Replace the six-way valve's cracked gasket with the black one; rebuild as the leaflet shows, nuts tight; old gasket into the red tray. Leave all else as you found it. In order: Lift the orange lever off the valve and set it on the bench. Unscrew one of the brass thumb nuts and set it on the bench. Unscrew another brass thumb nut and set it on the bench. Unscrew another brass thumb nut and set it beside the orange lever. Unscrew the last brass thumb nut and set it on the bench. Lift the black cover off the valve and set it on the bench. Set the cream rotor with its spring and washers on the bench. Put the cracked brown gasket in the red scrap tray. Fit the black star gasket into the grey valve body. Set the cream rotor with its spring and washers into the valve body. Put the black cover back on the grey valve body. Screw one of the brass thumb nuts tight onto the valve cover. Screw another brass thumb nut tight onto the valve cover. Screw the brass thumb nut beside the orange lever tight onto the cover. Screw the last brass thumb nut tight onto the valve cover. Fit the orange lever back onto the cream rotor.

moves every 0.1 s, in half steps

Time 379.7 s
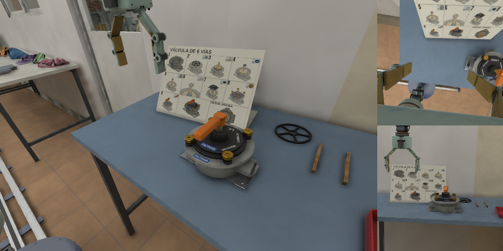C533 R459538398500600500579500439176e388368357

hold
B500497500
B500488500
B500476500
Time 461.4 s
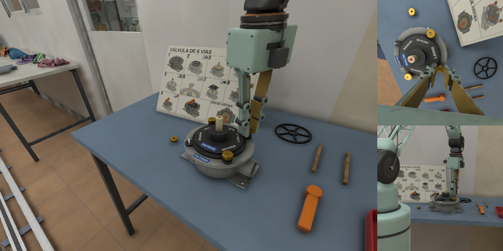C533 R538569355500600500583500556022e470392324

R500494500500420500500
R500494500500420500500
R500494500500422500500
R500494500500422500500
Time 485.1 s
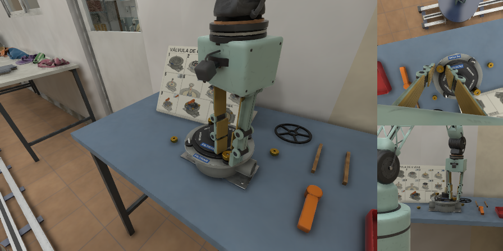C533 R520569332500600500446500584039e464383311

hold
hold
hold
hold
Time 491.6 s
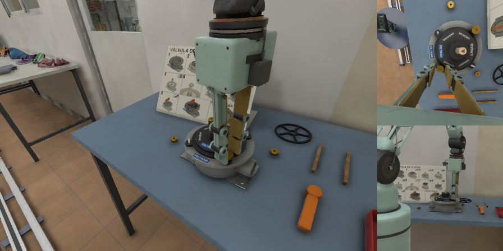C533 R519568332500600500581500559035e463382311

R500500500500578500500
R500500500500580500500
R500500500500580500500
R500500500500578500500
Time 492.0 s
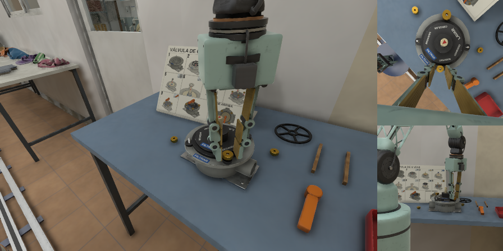C533 R520569332500600500600500502035e463382311

R500502500500578500500
R500500500500578500500
R500500500500578500500
R500500500500580500500
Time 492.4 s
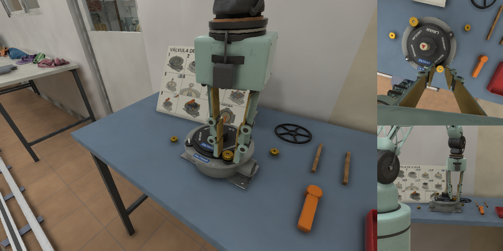C533 R519569332500600500583500445035e463382312

R500500500500580500500
R500500500500578500500
R500500500500578500500
R500502500500578500500
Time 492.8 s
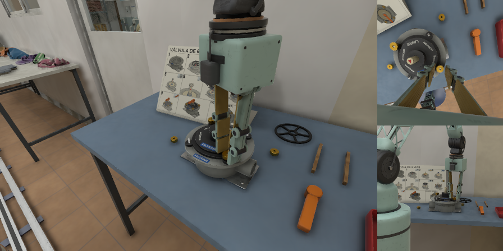C533 R520569332500600500537500407035e463382312

R500502500500578500500
R500500500500580500500
R500500500500580500500
R500500500500578500500
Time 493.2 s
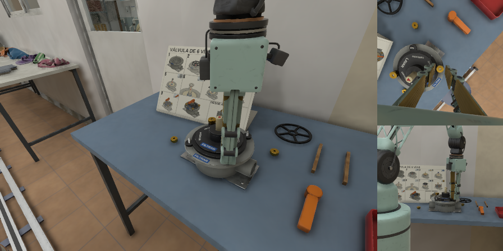C533 R519569332500600499477499403035e463382312

R500500500500578500500
R500500500500580500500
R500500500501580498500
R500500500501578498500
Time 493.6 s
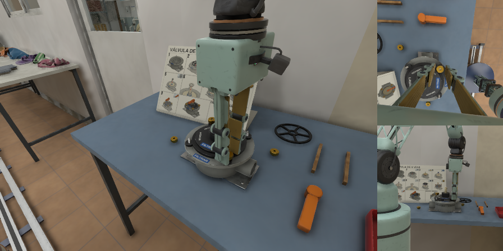C533 R519569332500600500425500433035e463382312

R500500500502578501500
R500500500502578501500
R500500500500580500500
R500500500500578500500
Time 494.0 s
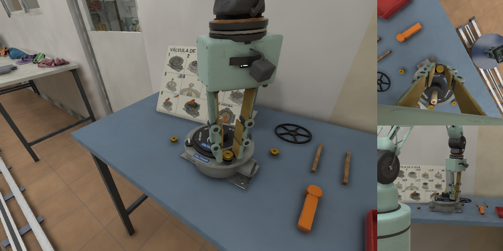C533 R519569332500600500401500488035e463382311

R500502500500578500500
R500500500500580500500
R499500502500580500500
R500500500500568500500
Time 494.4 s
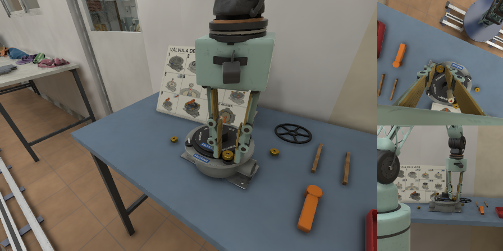C533 R519569332500600500411500546035e463382312

R500500500500548500500
R500500500500528500477
R500500500500512500500
hold
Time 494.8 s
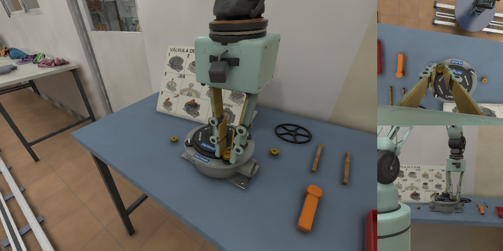C533 R519569332500600500421500562023e463382312

R500500500
hold
hold
R500500500500492500500
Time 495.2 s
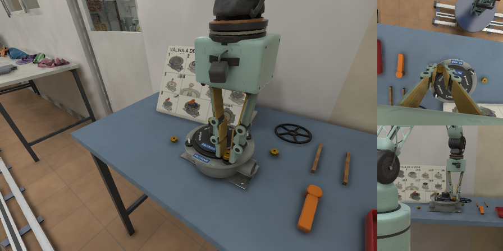C533 R519569332500600500421500561022e463382312

R500500500500478500500
R500500500500458500500
R500500500500438500500
R500500500500426500500
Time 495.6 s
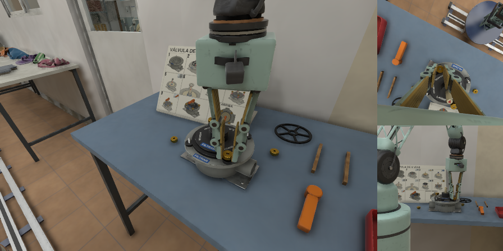C533 R519569332500600500404500528022e463382311

R500500500500422500500
R500500500500420500500
R500500500500420500500
R500498500500422500500
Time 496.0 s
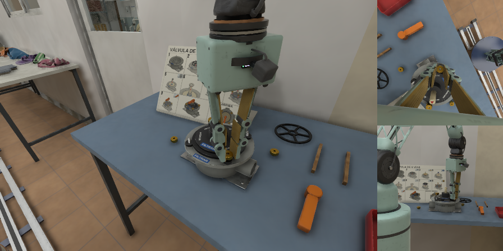C533 R519569332500600500405500468022e463382311

R500498500500422500500
R500498500500420500500
R500498500500420500500
R500498500500422500500
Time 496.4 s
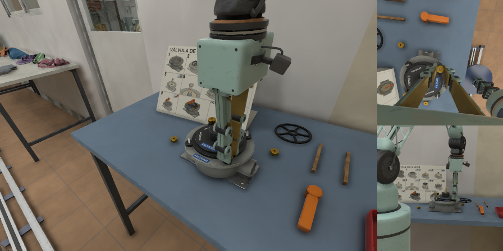C533 R520569332500600500441500419022e463382311

R500498500500422500500
R500498500500420500500
R500498500500420500500
R500498500500422500500
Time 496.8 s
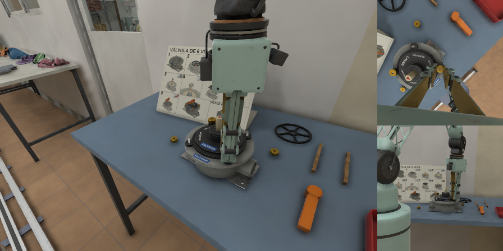C533 R520569332500600500497500400022e464382312

R500498500500422500500
R500498500500420500500
R500498500500420500500
R500496500500422500500
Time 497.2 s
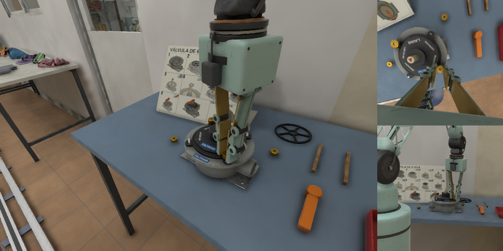C533 R520569332500600500555500416022e463382312

R500496500500422500500
R500496500500420500500
R500496500500420500500
R500496500500422500500
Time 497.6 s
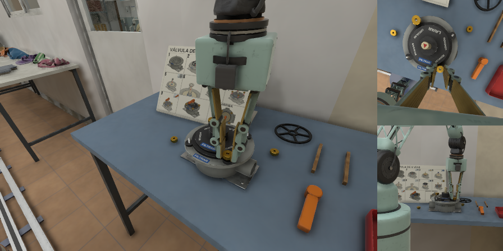C533 R520569332500600500593500463022e463382312

R500496500500422500500
R500496500500420500500
R500496500500420500500
R500496500500422500500
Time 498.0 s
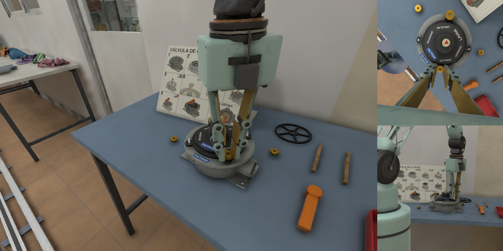C533 R519569332500600500597500522022e463382312

R500496500500422500500
R500496500500420500500
R500496500500420500500
R500494500500420500500
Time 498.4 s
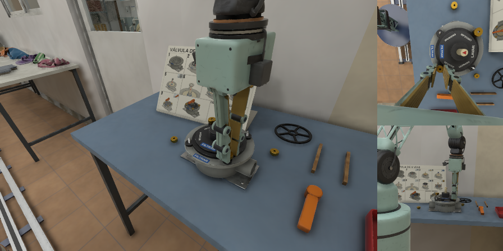C533 R519569332500600500567500574022e463382312

R500494500500422500500
R500494500500422500500
R500494500500420500500
R500494500500424500500
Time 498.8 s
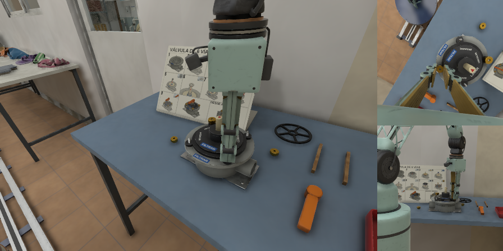C533 R519569332500600500513500599022e463382312

R500494500500440500500
R500494500500460500500
R500494500500480500500
hold
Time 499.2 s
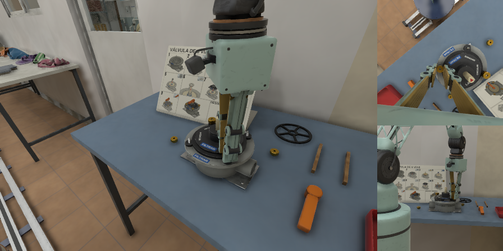C533 R519569332500600500487500599022e463382312

hold
R500494500500500500513
hold
hold
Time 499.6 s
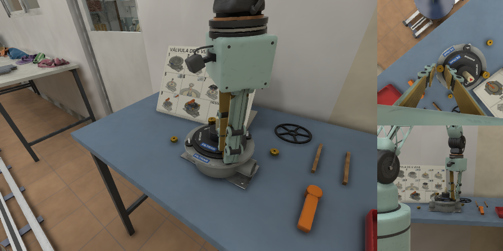C533 R520568332500600500487500599035e463382311

hold
R500502500500504500500
R498502499500514500500
R498500499500530500500
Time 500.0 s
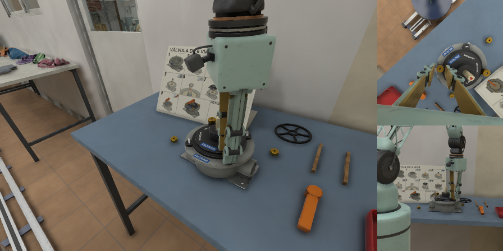C533 R519568332500600500495500600035e463382311

R500500500500552500500
R500500500500570500500
R500502500500578500500
R500500500500580500500
